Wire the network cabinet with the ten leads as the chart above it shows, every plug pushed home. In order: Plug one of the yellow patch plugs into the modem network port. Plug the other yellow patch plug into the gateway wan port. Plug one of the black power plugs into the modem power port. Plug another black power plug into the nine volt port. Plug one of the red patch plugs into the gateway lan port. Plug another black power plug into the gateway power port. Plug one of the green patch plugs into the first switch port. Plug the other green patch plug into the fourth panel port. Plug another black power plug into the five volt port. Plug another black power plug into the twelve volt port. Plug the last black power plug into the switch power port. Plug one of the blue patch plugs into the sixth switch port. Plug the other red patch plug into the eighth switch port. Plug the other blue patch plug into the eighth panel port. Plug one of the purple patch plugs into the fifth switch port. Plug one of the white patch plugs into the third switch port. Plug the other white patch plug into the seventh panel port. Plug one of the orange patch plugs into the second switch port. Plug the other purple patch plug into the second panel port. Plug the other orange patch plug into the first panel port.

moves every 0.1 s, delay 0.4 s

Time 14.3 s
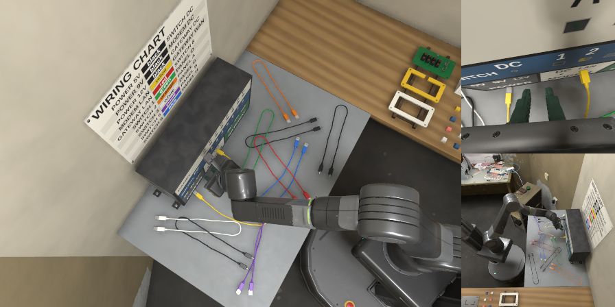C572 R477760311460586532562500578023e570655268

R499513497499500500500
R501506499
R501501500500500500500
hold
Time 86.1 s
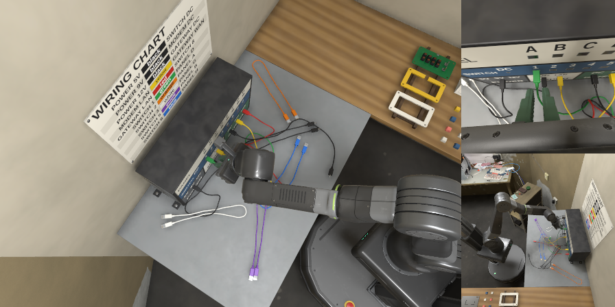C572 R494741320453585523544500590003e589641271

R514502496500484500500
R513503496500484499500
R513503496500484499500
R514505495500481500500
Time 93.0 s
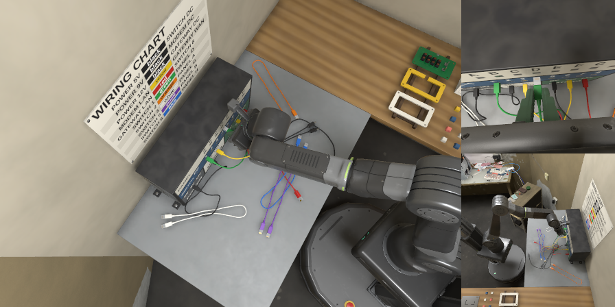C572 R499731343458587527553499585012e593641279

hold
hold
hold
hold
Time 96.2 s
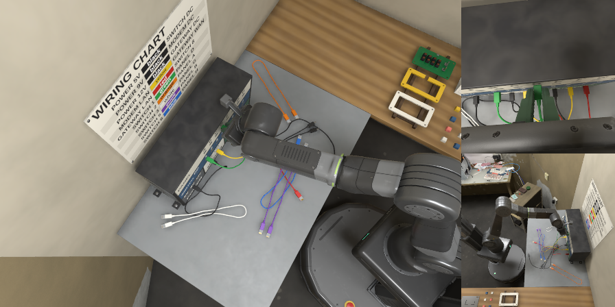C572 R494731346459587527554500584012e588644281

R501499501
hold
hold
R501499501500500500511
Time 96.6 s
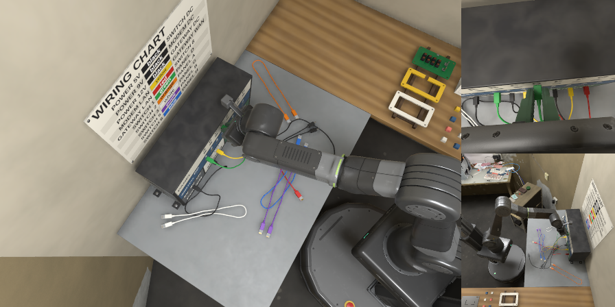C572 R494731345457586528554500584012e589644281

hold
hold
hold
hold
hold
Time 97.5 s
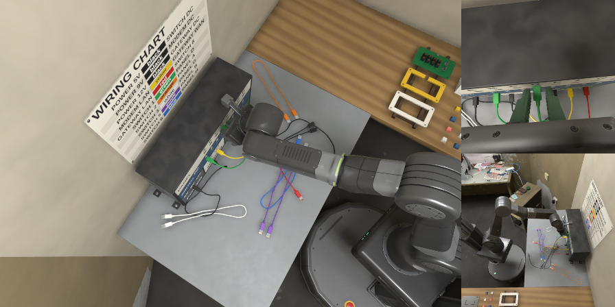C572 R495731346457586528554500584023e589644281

R542487508500510500500
R546495512500519499500
R544502514500526499500
R541506514500529500500
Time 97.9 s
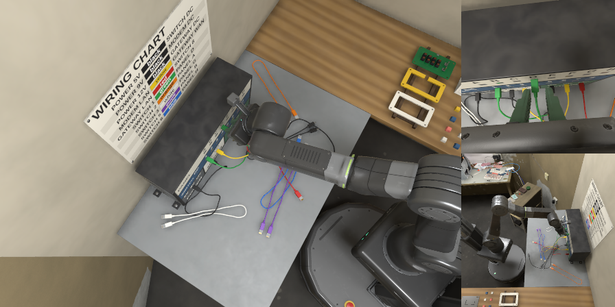C572 R502725345457586529555500583023e596639279

R538508512500530500500
R535509511500531500500
R532510511500532500500
R530512511500532500500
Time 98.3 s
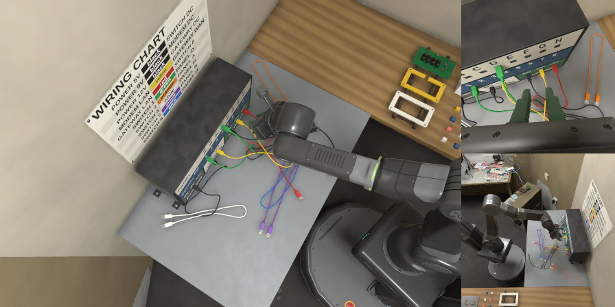C572 R523726351472586543583500555023e604635277

R530513510499531500500
R529515509499531500500
R527517508500532500500
R526518508500532500500
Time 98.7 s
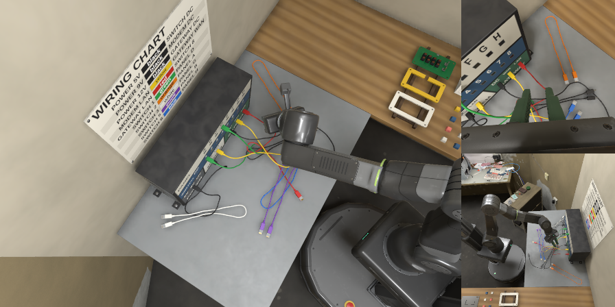C572 R536731356494586550599500511023e604636278

R527520508500531500500
R527522508499531500500
R527524509499531500500
R529527510500530500500
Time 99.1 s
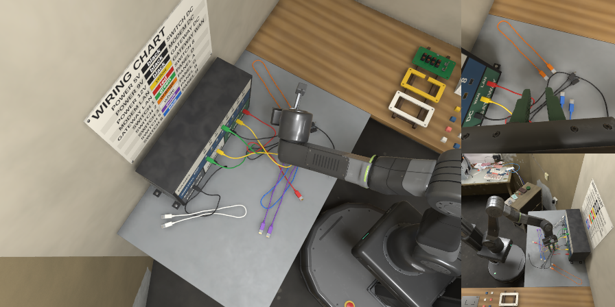C572 R546737359514587548596500471023e598639282

R530528509500527500500
R531529509500523500500
R528530509500517500500
R523532507500508500500
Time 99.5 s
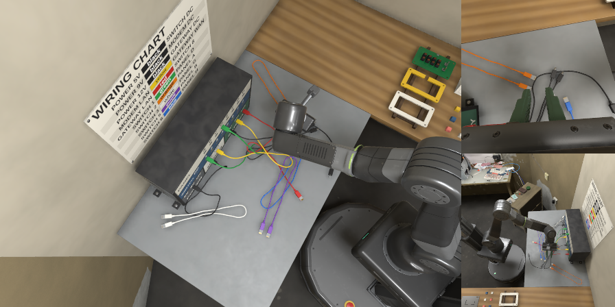C572 R558748363534587536573500431023e592645290

R515529504500502500500
R508524501
R502515500
R501506499
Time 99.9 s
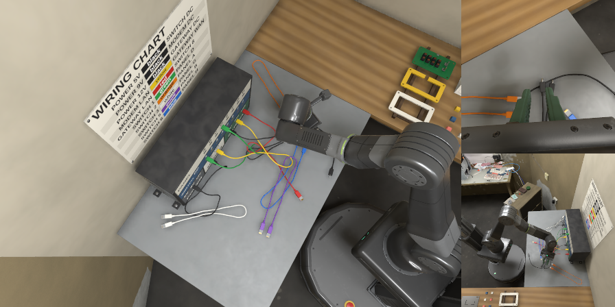C572 R569762367542587526553500415023e589650299

hold
hold
hold
R505501502502501498500
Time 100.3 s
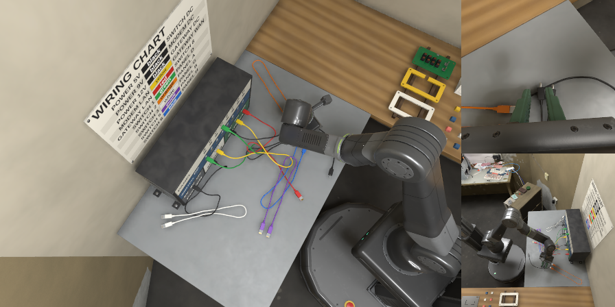C572 R571769367542587526553500415023e587653302

R510504504503503496500
R513508505503503495500
R512510504503503495500
R508512502
R501512499501501499500
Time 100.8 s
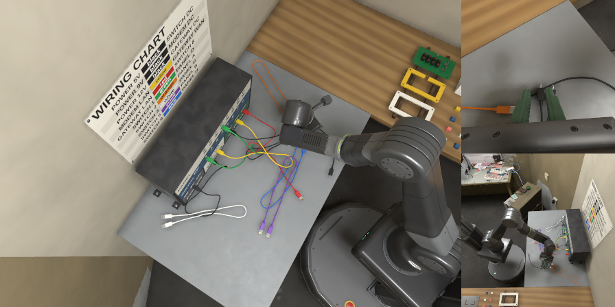C572 R573770368545585527551500414023e587654303

R495508496
R491503494
R490500493
R491500494
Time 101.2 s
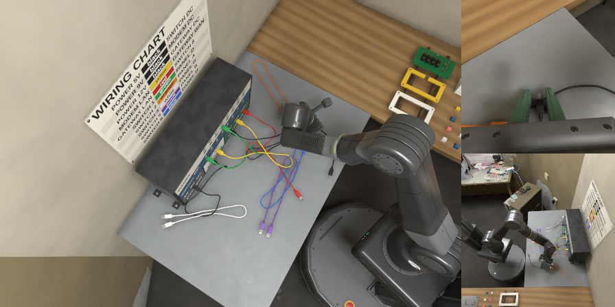C572 R576774369550582528549500413023e584658305

R494500496500500500477
hold
hold
hold
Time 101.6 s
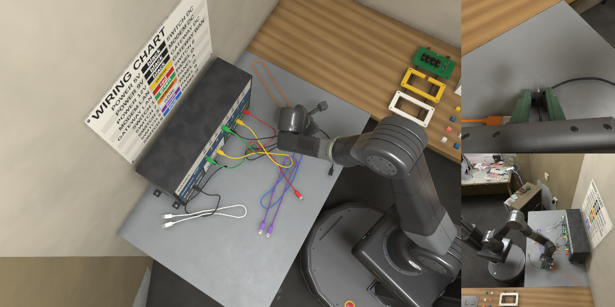C572 R573775367550582528549500413023e582659304

hold
hold
hold
hold
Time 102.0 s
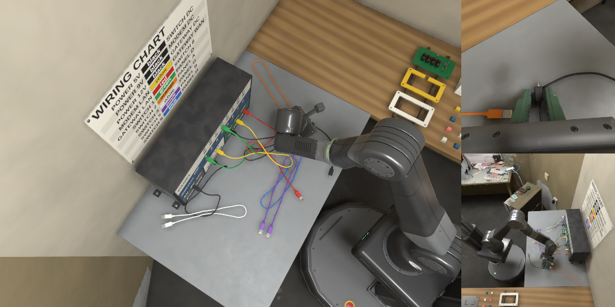C572 R571775366550582528549500413017e581659304

R509497504
R518493509
R530485514
R539478516
R546472516
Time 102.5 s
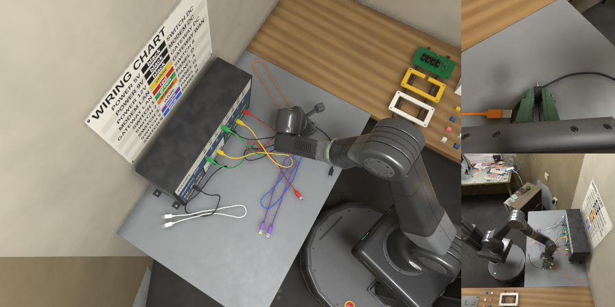C572 R574775368550582528549500413012e582659304

R547468514500499500500
R545463509500496500500
R543459504501493500500
R539455498501491499500
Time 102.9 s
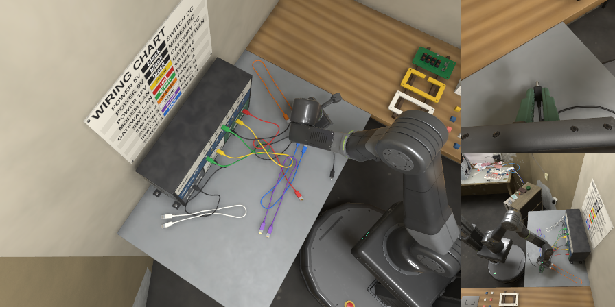C572 R591765374549582528549500413012e593651306

R532453492500490499500
R516454481500490499500
R500456470500490499500
R483463462500486499500
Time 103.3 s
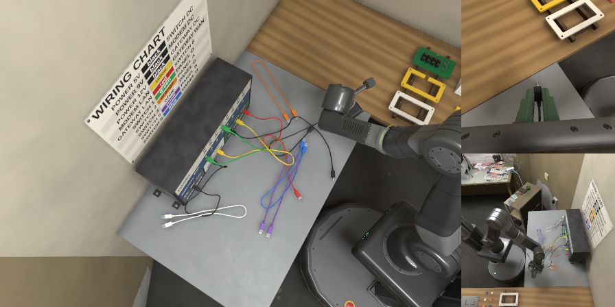C572 R608747375546582534558501419012e611639297

R473470460500481500500
R469475460500478500500
R469478462499476500500
R469479463499474500500
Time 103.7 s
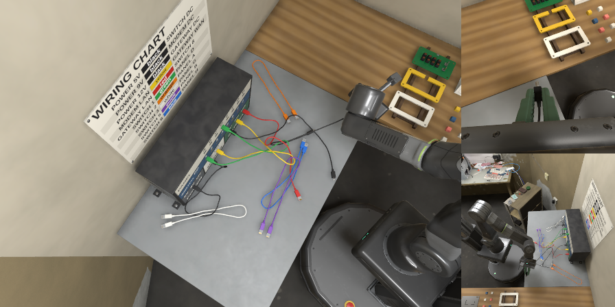C572 R607731364541582541570500429012e624630278

R468479463499474500500
R467479462499475501500
R465480461499476501500
R461485460500479500500
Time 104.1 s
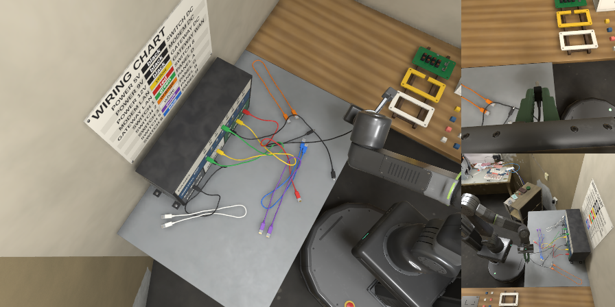C572 R592720346522582554593500462012e635626263

R458491460500483500500
R454498462499485500500
R453504463498484500500
R452511466499482500500
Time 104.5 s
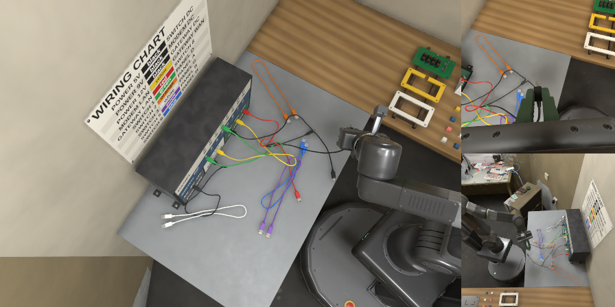C572 R579713332505581558600500491012e647626256

R452515468499479501500
R452516469499477501500
R454516470499475501500
R454517470499475501500
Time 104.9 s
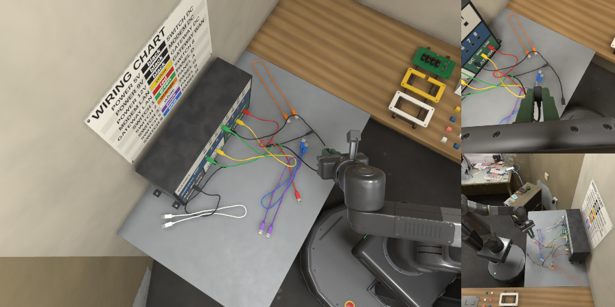C572 R557715315490582557598499519012e642626257

R454517470499476500500
R452518470499478500500
R451519470499480501500
R450522474500485501500
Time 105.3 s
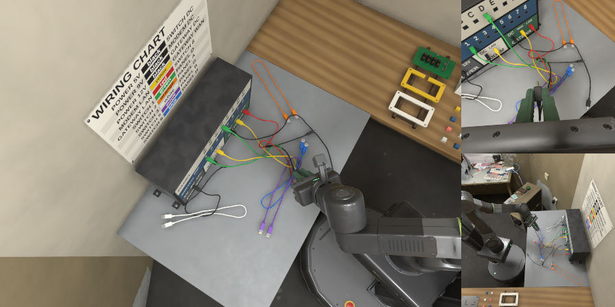C572 R540721304473582550588500548012e633626258

R449524478500489500500
R448528485499491500500
R449531491498492500500
R451533498498492500500
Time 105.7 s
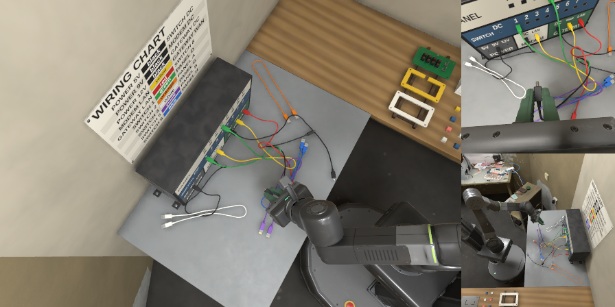C572 R517730291459582540570499572012e617629257

R452534503499492499500
R453534506499493499500
R455534506499494500500
R463529506499496501500
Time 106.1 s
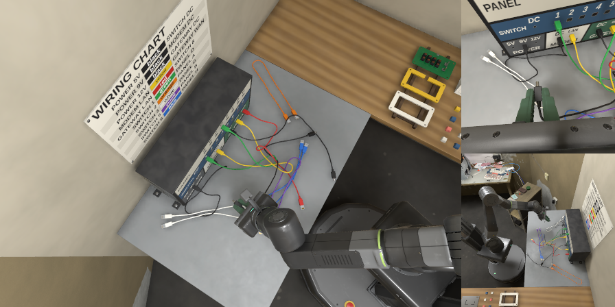C572 R496743288456583534560500580012e595637256

R471524506500497501500
R477520508
R480517510500500500500
R484511509
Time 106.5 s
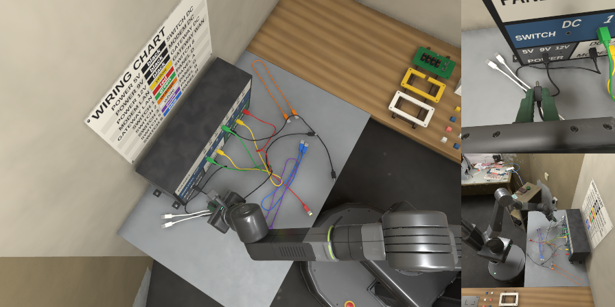C572 R479755291454584530554500584012e576649259

R488506507
R494502505
R498500502
hold
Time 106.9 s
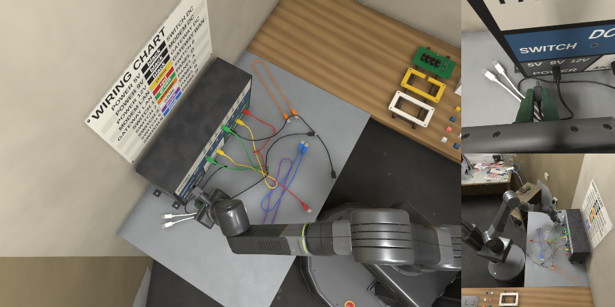C572 R470763295454584529553500585012e567657261

hold
hold
hold
hold
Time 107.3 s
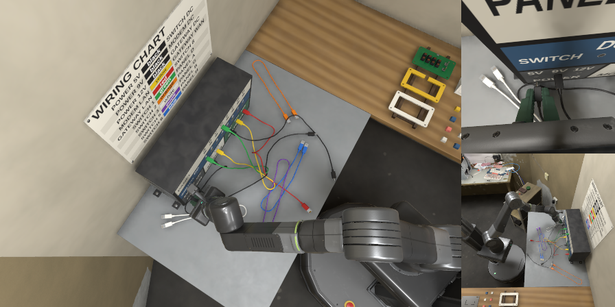C572 R468764296454584529553500585012e566659261

hold
hold
hold
hold
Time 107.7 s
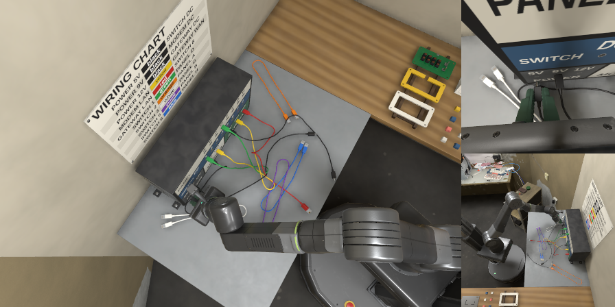C572 R468764296454584529553500585012e566659261

hold
hold
hold
hold
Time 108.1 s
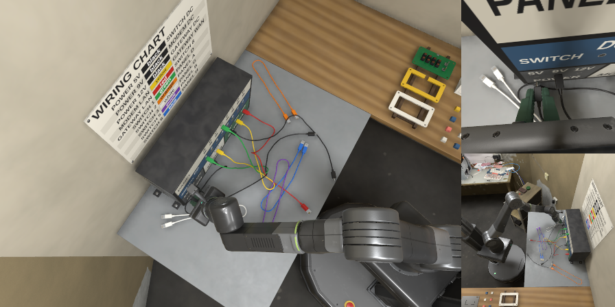C572 R468764296454584529553500585012e566659261

hold
hold
hold
hold
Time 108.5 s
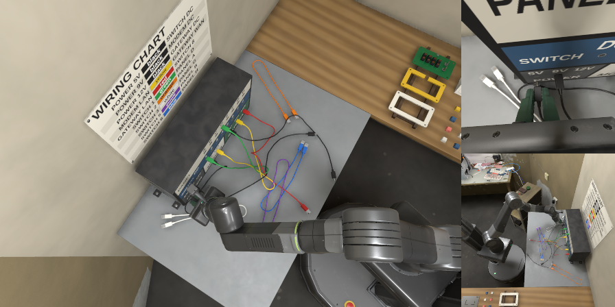C572 R468764296454584529553500585012e566659261

hold
hold
hold
hold
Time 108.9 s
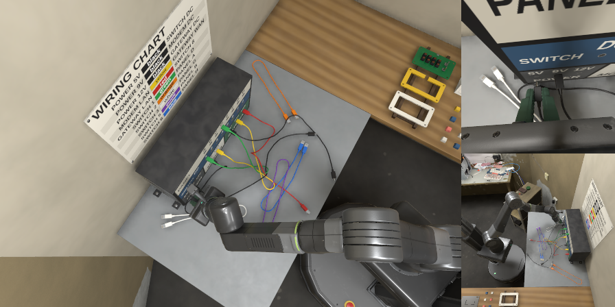C572 R468764296454584529553500585012e566659261

R499497502499501499500
R497496503498501498500
R496498503
R496499503
R496499503
R496498504
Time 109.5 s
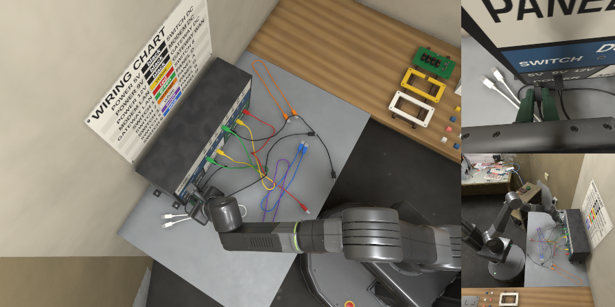C572 R467763297456585528554500584012e565659262

R495498504
R493498505
R492498506
R492498506
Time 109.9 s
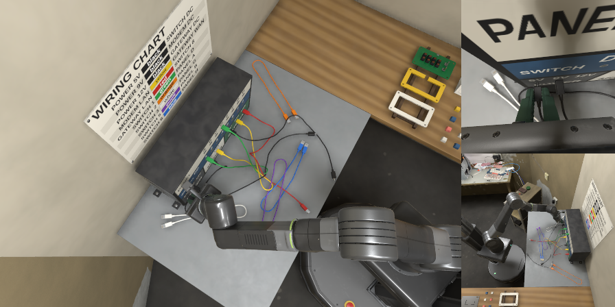C572 R466763297457586528554500584012e564660262

R493498505
hold
R499498502
R502498500
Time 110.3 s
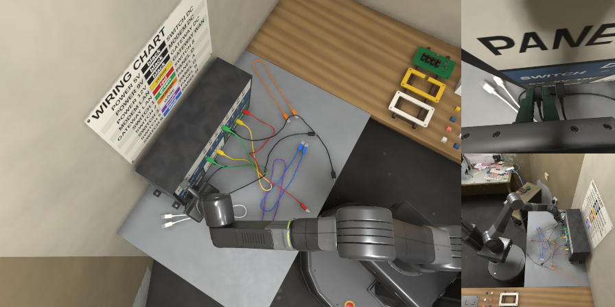C572 R464763298457586527554500584012e563662263

R503498499
hold
hold
hold
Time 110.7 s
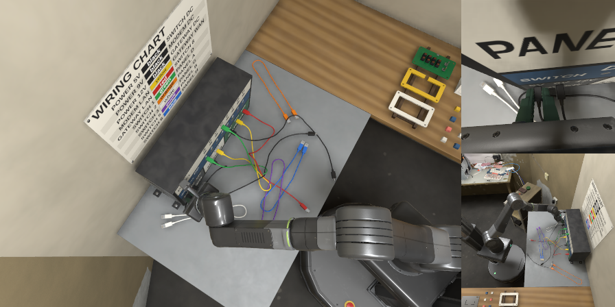C572 R464763298456586527554500584012e564661262

R502498500500501500511
hold
hold
hold
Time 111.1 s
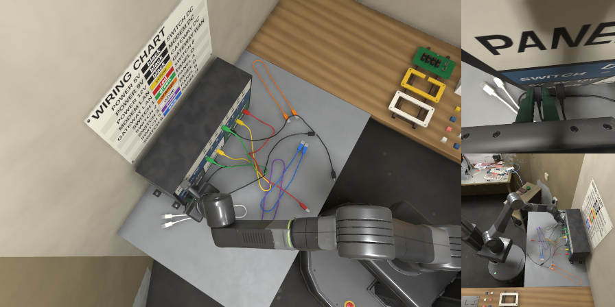C572 R464763298456585528554500584012e564661262

hold
hold
R504495499
R509487496
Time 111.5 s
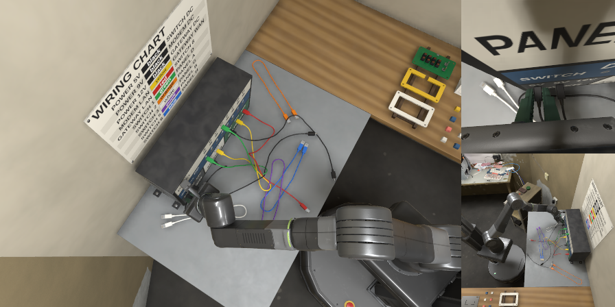C572 R465763298456585528554500584023e564661262

R519478495500499500500
R532472497500498500500
R543470501500494500500
R551473504499487499500
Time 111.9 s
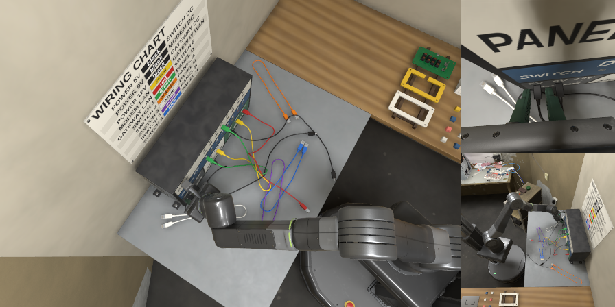C572 R466761297456585528555500584023e566659262

R548478505499483499500
R537484504500484499500
R527488502500486499500
R525489502500487499500
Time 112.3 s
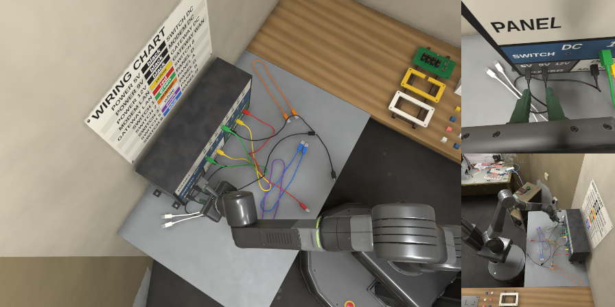C572 R486748297453586521543501591023e582645262

R525489503500487499500
R525489503500487499500
R523489503500486499500
R523490503500486499500
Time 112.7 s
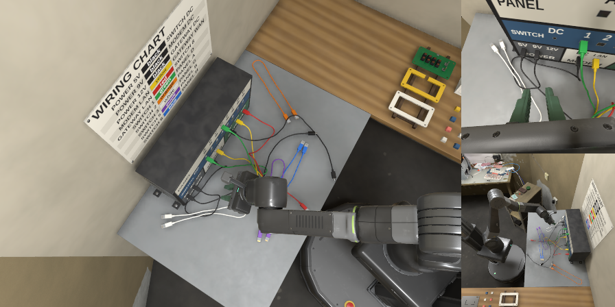C572 R498743298450586511522500597023e595638264

R528489504500482498500
R537487505500476498500
R543486506500471499500
R545489506500469499500
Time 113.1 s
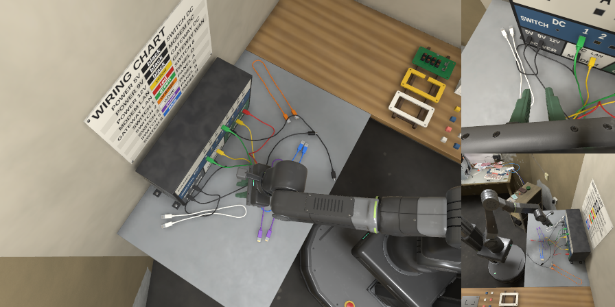C572 R508739300450587501502500600023e604634266

R545493507500469498500
R545497509501469498500
R544502510501469498500
R544506511501469498500
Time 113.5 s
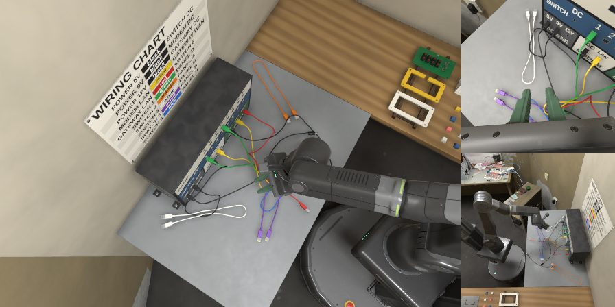C572 R525734302455587481460500592023e615630269

R544510511501469498500
R544515512501470498500
R543519513502470498500
R542523514502471499500
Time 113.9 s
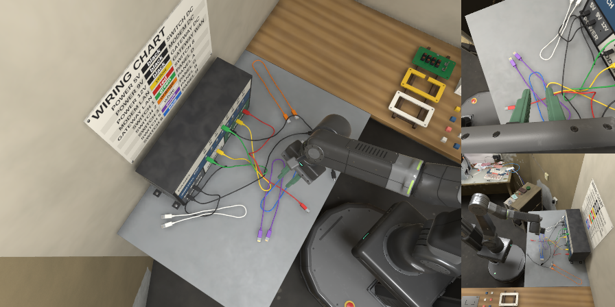C572 R544735306469588465424499565023e618630273

R543526514502472499500
R544529515502473499500
R544530515501476499500
R544530515501480499500
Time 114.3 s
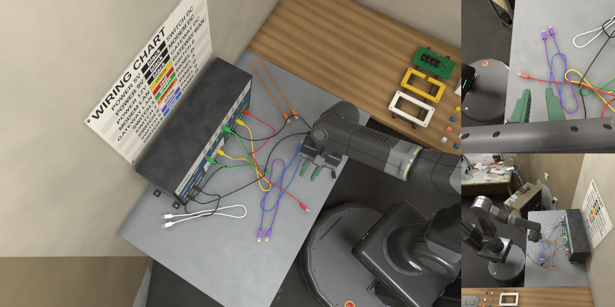C572 R562743311487589457404499527023e616632279

R539530513502485499500
R532531511502492499500
R521529507
R511525503
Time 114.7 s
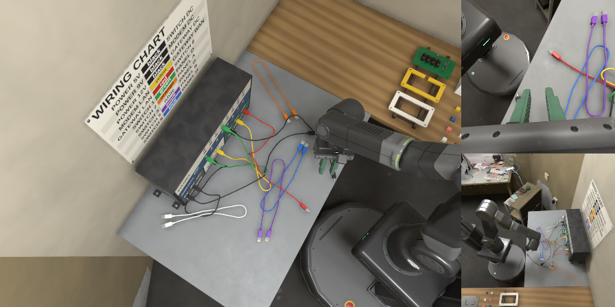C572 R578754317501590456400499497023e612635287

R504516501
R501507500500500500500
hold
hold
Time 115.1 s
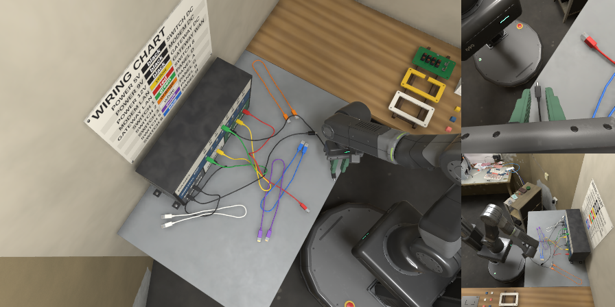C572 R588767320504590457400500490023e609639295

hold
R500507498499500500500
R500514498497501500500
R500517498495501499500
R500516498496501499500
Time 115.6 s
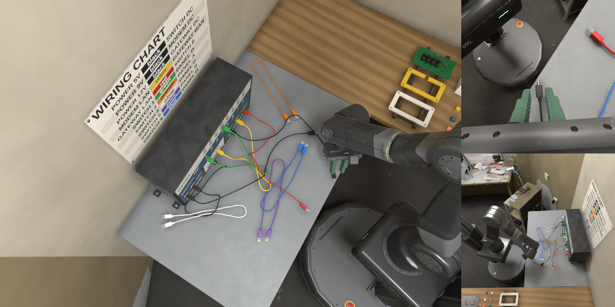C572 R588769320504590457400500490023e608640296

R500510499
hold
R501499499
R501499499500500500477
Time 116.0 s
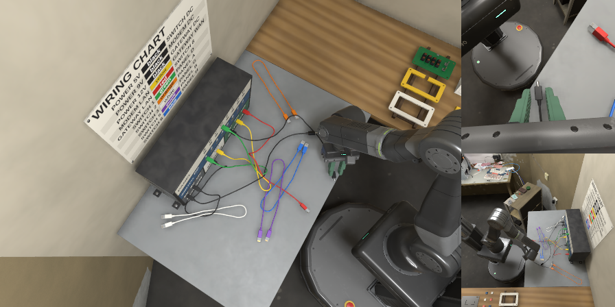C572 R588775319505588452400501491023e604644303

hold
hold
hold
hold
